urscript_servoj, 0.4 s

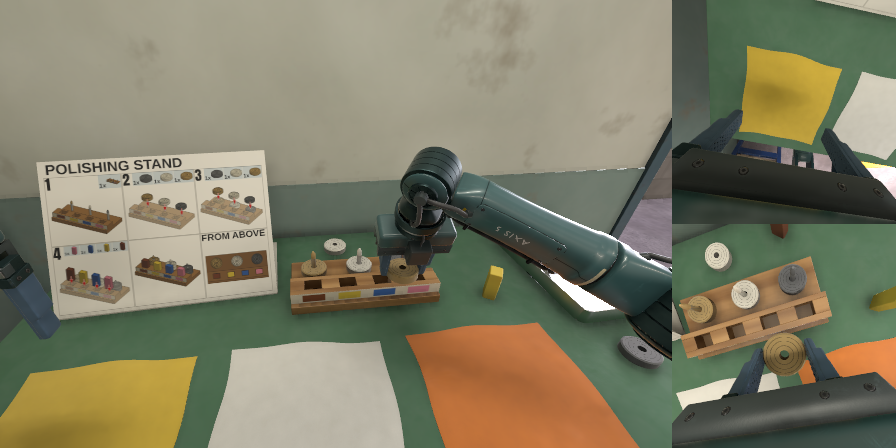R joints 72 36 -62 102 -119 101 58, 526 -168 121, 33 -3 -94, -5 -100 2, 55. L joints 126 73 -106 116 -73 102 44, 368 333 209, -1 0 -100, 1 -100 0, 110. Torso joints 317. Base. Head -6 31. Camera 119 -9 468, 85 -9 -52, -10 -99 0
servoj([1.2538, 0.6338, -1.0752, 1.7874, -2.0836, 1.7614, 1.0209]) # right
rq_move(128) # right
servoj([2.1905, 1.2701, -1.8544, 2.0204, -1.2688, 1.7761, 0.7624]) # left
rq_move(0) # left
set_torso([0.317])
set_base([0.000, 0.000, 0.0000])
set_head([-0.1008, 0.5493])

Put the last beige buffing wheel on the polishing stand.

servoj([1.3248, 0.3991, -1.1345, 1.4822, -2.1186, 1.6666, 0.8492]) # right
rq_move(142) # right
servoj([2.1898, 1.2711, -1.8548, 2.0205, -1.2693, 1.7749, 0.7614]) # left
set_head([-0.1003, 0.5510])
